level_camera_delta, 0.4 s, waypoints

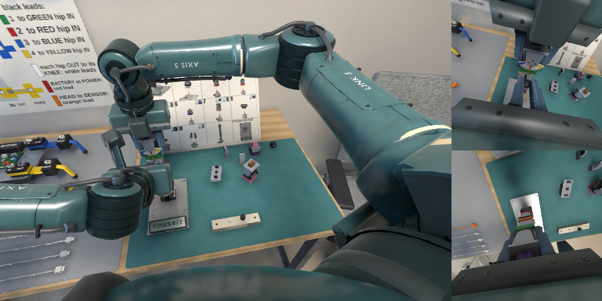R -176 353 356, -1 100 1, 98 0 18, 36. L -167 360 307, -12 57 81, 99 0 15, 13. Base. Head -30 45. Camera 561, 0 71 71, 100 0 0

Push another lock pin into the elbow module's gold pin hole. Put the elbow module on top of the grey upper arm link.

R500503500500500500465 L499500504500500500487 B500500500 E501500
